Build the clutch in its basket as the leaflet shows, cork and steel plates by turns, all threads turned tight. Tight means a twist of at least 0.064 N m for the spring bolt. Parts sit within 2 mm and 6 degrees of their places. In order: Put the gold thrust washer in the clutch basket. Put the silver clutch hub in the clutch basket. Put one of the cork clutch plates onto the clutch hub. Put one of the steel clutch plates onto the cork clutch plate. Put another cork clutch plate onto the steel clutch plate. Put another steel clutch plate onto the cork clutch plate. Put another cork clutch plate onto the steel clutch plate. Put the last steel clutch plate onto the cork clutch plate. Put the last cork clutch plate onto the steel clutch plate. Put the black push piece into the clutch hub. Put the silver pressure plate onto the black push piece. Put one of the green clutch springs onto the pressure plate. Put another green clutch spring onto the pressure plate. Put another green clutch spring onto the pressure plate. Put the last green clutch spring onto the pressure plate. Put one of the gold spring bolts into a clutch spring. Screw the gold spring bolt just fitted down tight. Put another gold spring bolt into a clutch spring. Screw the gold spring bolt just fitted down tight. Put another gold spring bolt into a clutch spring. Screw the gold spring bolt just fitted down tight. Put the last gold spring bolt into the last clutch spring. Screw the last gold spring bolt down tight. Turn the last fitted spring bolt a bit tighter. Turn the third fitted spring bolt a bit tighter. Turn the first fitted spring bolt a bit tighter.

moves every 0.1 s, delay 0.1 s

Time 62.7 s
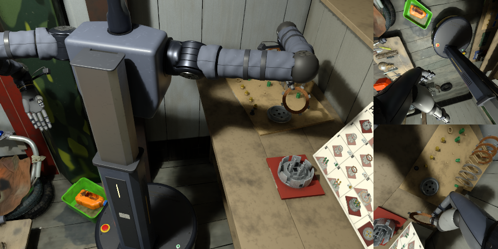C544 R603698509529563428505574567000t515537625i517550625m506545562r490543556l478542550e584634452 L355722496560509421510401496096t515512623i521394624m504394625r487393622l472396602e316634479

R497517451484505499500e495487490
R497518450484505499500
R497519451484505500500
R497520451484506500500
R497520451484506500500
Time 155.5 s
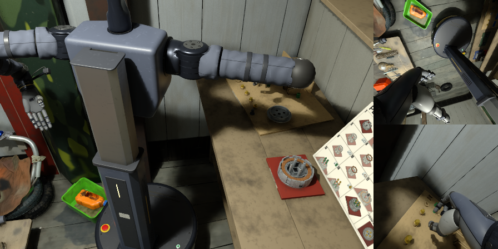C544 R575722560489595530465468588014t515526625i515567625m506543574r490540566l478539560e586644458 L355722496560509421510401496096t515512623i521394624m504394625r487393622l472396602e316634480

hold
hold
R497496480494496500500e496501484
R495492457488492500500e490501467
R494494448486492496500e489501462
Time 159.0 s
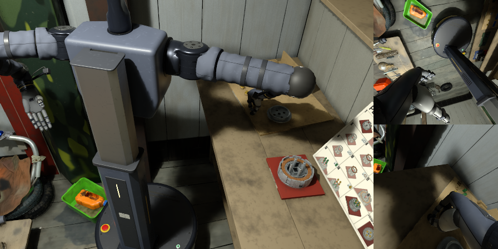C544 R572739527500600500449500586000t515536625i516558626m506543574r490540565l479539559e582643446 L355722496560509421510401496096t515512623i521394624m504394625r487393622l472396602e316634479

R500499500m500500497r500500497
R499491500i502487495m500500497r500500497l501500497
R499483500i501486495m500500497r500500497e495500489
R500480500t501513496m500500497r500500497l500500498e495501487
R500482500m500500497r500500497l500500498
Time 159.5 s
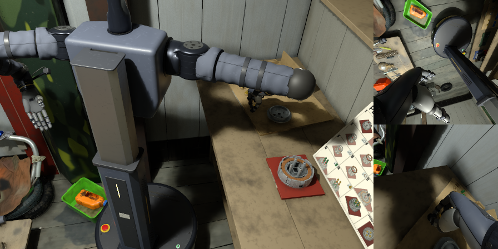C544 R572734528500600500449500586000t515537624i516558625m506544569r491540561l480539555e582643443 L355722496560509421510401496096t515512623i521394624m504394625r487393622l472396602e316634479

R500489500500500500500
Rm500500497r499501498l500501498
hold
Rm500500497r500501498l500501498
R501500498
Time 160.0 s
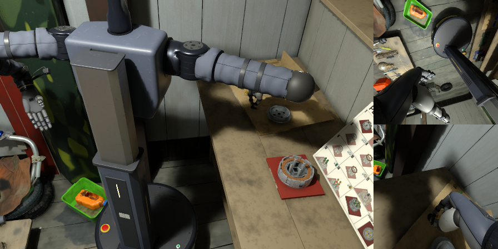C544 R572731528500600500449500586000t515536624i516558625m506544565r490541557l479540552e580643440 L355722496560509421510401496096t515512623i521394624m504394625r487393622l472396602e316634479

R504499488500498500500
R508498475500496500500m500501499r499502499l500501499
R512496463500494500500
R515494455500493500500e480501467
R517493451500493500500e478504467
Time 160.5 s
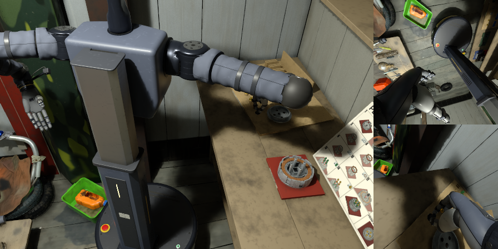C544 R578729512500600500442500581000t515536624i516558625m507545563r490543556l478541551e574643428 L355722496560509421510401496096t515512623i521394624m504394625r487393622l472396602e316634479

R517493450499493500500e479501471
R516492450499493501500e480498475
R517491450499493501500e480497477
R517490450499493500500e482497481
R517489450499493500500e483497483
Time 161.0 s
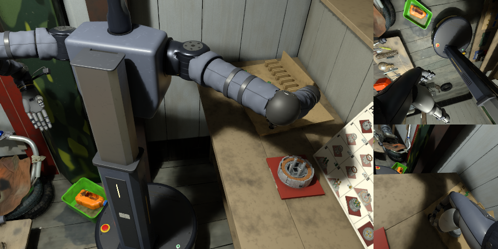C544 R586725487500600500433500574000t515536624i516558625m507545563r490543556l478541551e564642416 L355722496560509421510401496096t515512623i521394624m504394625r487393622l472396602e316634479

R517490450499494500500e485497486
R517490450499494500500e487497489
R516490450499494500500e490496492
R516491450500495500500e491496493
R517493451500496500500e495498496
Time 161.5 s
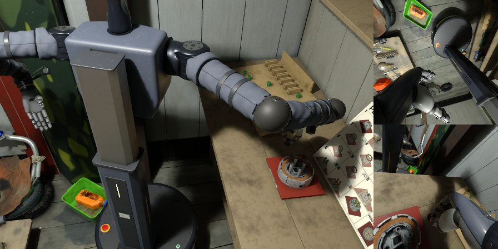C544 R596718456500600501424500565000t515536624i516558625m507545563r490543556l478541551e554641408 L355722496560509421510401496096t515512623i521394624m504394625r487393622l472396602e316634479

R515496455499496500500e499499499
R510506470499496500500
R506515485
R503512495
hold
